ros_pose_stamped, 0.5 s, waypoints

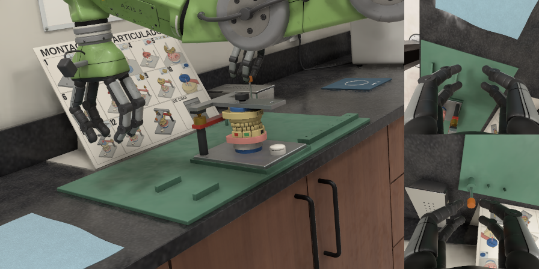R 693 -256 119, 32 10 -94, -29 96 0, 28, tips 19 -22 147, 18 22 146, -18 21 147, -18 -21 147. L 529 300 128, 0 -1 -100, 96 28 0, 37, tips 18 27 147, 18 -27 146, -18 -26 146, -18 27 146. Base. Camera -194 808 327, 69 -68 -25, -72 -68 -13
right_pose: {position: {x: 0.6928, y: -0.2563, z: 0.1189}, orientation: {x: -0.144, y: 0.975, z: 0.024, w: 0.170}}
right_gripper: {position: 0.0278}
right_thumb: {thumb_x: 0.0186, thumb_y: -0.0220, thumb_z: 0.1466}
right_index: {index_x: 0.0184, index_y: 0.0218, index_z: 0.1462}
right_middle: {middle_x: -0.0184, middle_y: 0.0214, middle_z: 0.1467}
right_ring: {ring_x: -0.0184, ring_y: -0.0214, ring_z: 0.1468}
left_pose: {position: {x: 0.5289, y: 0.3002, z: 0.1284}, orientation: {x: 0.599, y: 0.801, z: -0.003, w: 0.001}}
left_gripper: {position: 0.0372}
left_thumb: {thumb_x: 0.0180, thumb_y: 0.0265, thumb_z: 0.1467}
left_index: {index_x: 0.0184, index_y: -0.0267, index_z: 0.1463}
left_middle: {middle_x: -0.0184, middle_y: -0.0264, middle_z: 0.1463}
left_ring: {ring_x: -0.0184, ring_y: 0.0267, ring_z: 0.1464}
base: {forward: 0.0000, left: 0.0000, turn_left: 0.000}

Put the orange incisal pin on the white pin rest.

right_pose: {position: {x: 0.6934, y: -0.2560, z: 0.1192}, orientation: {x: -0.144, y: 0.975, z: 0.024, w: 0.170}}
right_gripper: {position: 0.0118}
right_thumb: {thumb_x: 0.0187, thumb_y: -0.0122, thumb_z: 0.1466}
right_index: {index_x: 0.0184, index_y: 0.0146, index_z: 0.1462}
right_middle: {middle_x: -0.0184, middle_y: 0.0121, middle_z: 0.1467}
right_ring: {ring_x: -0.0184, ring_y: -0.0122, ring_z: 0.1468}
left_pose: {position: {x: 0.5290, y: 0.3001, z: 0.1283}, orientation: {x: 0.599, y: 0.801, z: -0.003, w: 0.001}}
left_gripper: {position: 0.0373}
left_thumb: {thumb_x: 0.0184, thumb_y: 0.0266, thumb_z: 0.1460}
left_index: {index_x: 0.0184, index_y: -0.0267, index_z: 0.1465}
left_middle: {middle_x: -0.0184, middle_y: -0.0270, middle_z: 0.1463}
left_ring: {ring_x: -0.0184, ring_y: 0.0268, ring_z: 0.1463}
